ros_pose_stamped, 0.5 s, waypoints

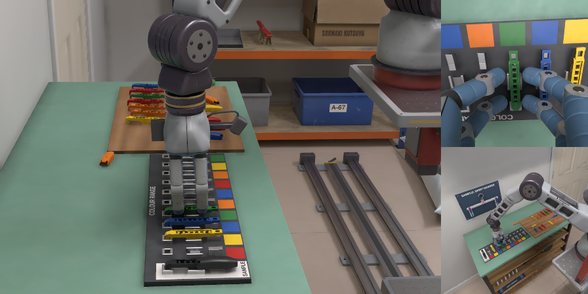R 758 396 37, -4 0 -100, 2 100 0, 18, tips 18 -17 146, 18 17 146, -18 17 147, -18 -17 147. Base. Camera 798 1325 511, -8 -92 -38, -100 8 2
pose: {position: {x: 0.7583, y: 0.3960, z: 0.0373}, orientation: {x: -0.009, y: -1.000, z: -0.001, w: 0.022}}
gripper: {position: 0.0181}
thumb: {thumb_x: 0.0184, thumb_y: -0.0172, thumb_z: 0.1464}
index: {index_x: 0.0184, index_y: 0.0169, index_z: 0.1463}
middle: {middle_x: -0.0184, middle_y: 0.0166, middle_z: 0.1469}
ring: {ring_x: -0.0184, ring_y: -0.0168, ring_z: 0.1469}
base: {forward: 0.0000, left: 0.0000, turn_left: 0.000}

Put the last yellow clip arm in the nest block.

pose: {position: {x: 0.7737, y: 0.3125, z: 0.0656}, orientation: {x: -0.009, y: -1.000, z: 0.001, w: 0.018}}
gripper: {position: 0.0180}
index: {index_x: 0.0184, index_y: 0.0162, index_z: 0.1462}
middle: {middle_x: -0.0184, middle_y: 0.0167, middle_z: 0.1468}
ring: {ring_x: -0.0184, ring_y: -0.0170, ring_z: 0.1468}
base: {forward: 0.0000, left: -0.0002, turn_left: 0.000}
